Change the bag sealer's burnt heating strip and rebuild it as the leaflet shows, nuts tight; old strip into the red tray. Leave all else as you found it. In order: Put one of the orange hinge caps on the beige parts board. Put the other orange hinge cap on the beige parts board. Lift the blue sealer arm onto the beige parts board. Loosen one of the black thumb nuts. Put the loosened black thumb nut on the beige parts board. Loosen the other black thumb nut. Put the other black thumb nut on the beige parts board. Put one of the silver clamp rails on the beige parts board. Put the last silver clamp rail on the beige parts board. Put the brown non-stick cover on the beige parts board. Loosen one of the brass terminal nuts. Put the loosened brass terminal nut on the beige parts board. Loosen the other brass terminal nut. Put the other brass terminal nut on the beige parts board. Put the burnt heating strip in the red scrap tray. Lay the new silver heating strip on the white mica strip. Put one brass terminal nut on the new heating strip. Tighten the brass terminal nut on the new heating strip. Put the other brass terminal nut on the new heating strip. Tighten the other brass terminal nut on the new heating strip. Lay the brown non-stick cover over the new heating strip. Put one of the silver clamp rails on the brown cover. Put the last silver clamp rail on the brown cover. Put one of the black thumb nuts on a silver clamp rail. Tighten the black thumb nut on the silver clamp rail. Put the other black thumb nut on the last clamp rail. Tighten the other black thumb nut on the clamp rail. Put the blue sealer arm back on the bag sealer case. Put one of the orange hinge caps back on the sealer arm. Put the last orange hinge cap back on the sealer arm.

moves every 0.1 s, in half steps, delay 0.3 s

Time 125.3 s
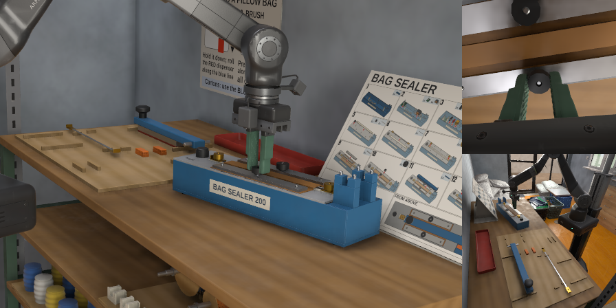C514 R512593602500600500567500425023e441475605

R498498500500394500500
R498498500500386500500
R498498500500384498500
R498498500500384498500
R498498500500384500500
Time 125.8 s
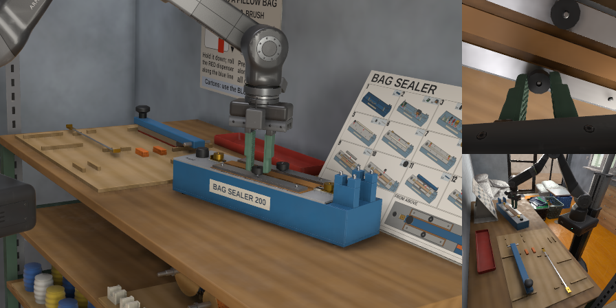C514 R512593602500600500597500476023e441475605

R498498500500384500500
R498498500502386500500
R498498500502386500500
R498498500500384500500
R498498500500384500500
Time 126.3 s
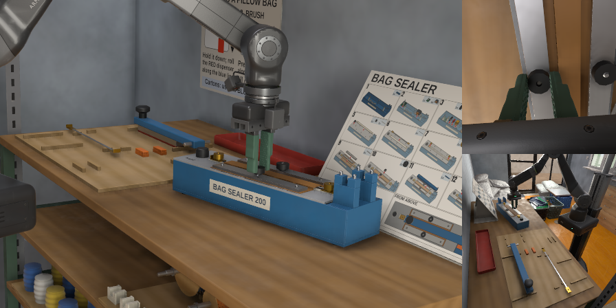C514 R512593602500600500564500577023e441475605

R498498500502384500500
R498498500502384500500
R498496500502384500500
R498496500500384500500
R498496500500384500500
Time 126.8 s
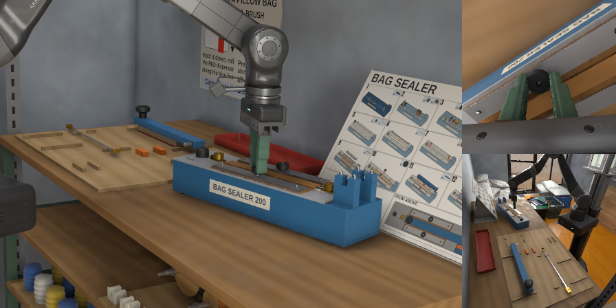C514 R512593602500600500459500591023e441475605

R498496500502384500500
R498496500502384500500
R496496499500386500500
R496496501500386498500
R498496500500384498500
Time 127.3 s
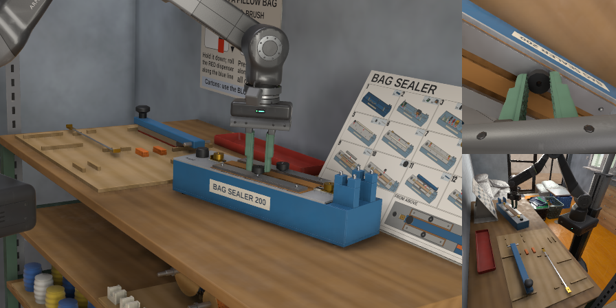C514 R512592602499600500400499503023e441475605

R498496499500410500500
R498498499500458500500
hold
R496498501
hold
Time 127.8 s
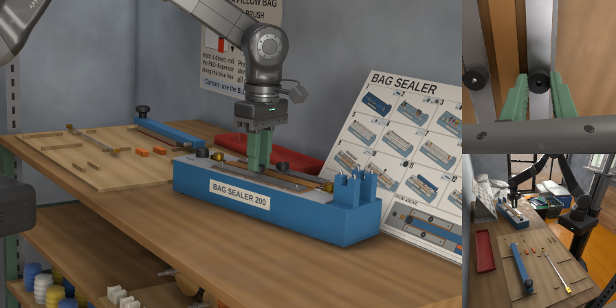C514 R512592602500600500439499421023e440475605

R498488500
R498472499
R496460501
R492456502
R477464516
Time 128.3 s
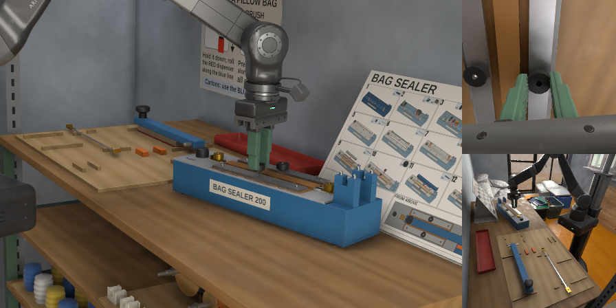C514 R512590602500600500440499420023e440474605

R453478536
R433492554
R421500563
R418506566
R416510566500498502500
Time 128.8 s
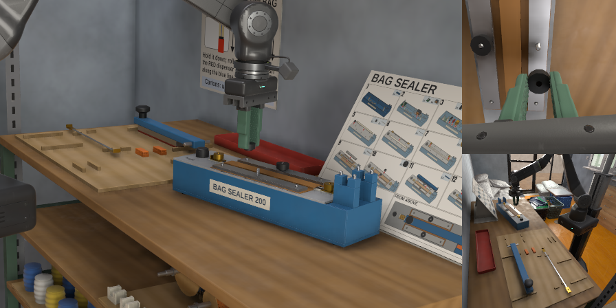C514 R505582608500600499440500420023e432468606

R416510566
R416512568
R416512566502500500500
R418514566
R418514566
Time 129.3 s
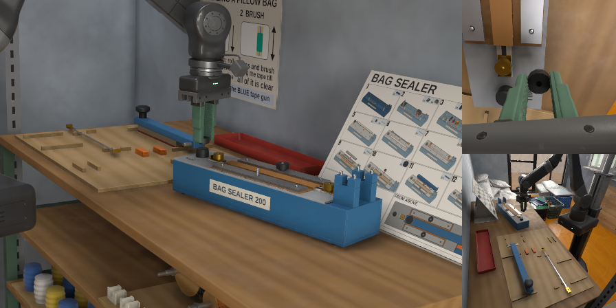C514 R483585627499600499441499420023e419461614

R418516566
R418516566500498502500
R418518566
R418518566
R418518566
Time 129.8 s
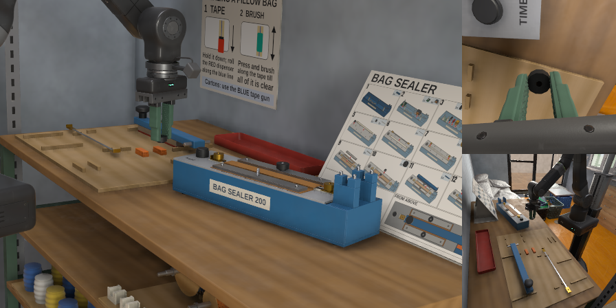C514 R460589645500600499441499419023e408458622

R419520565
R419520565502498500500
R419522565
R419522565
R419524565
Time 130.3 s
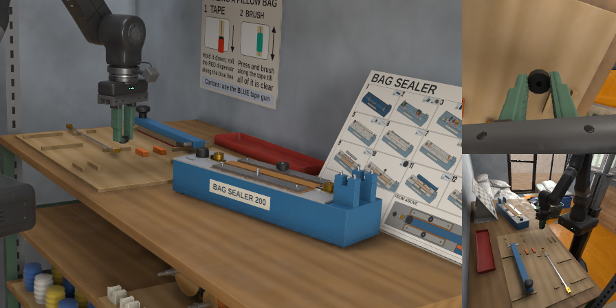C514 R438595664500600499442499419023e398459632

R419524565
R421528565
R423530563
R433530554
R451526541500498502500
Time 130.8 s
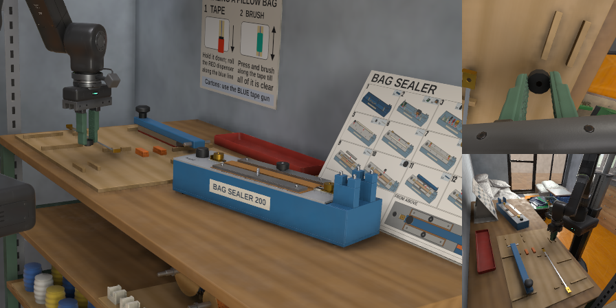C514 R415602682500600499442500418023e387462645

R471524526
R488524511
R498518500
hold
R501500496500500500510
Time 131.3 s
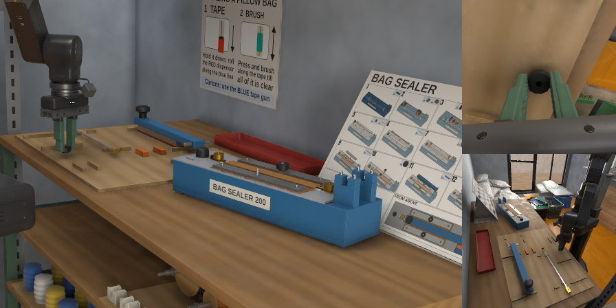C514 R402609694500600499443499418023e379469656

R501500496500500500509
hold
R500498498
hold
hold
hold
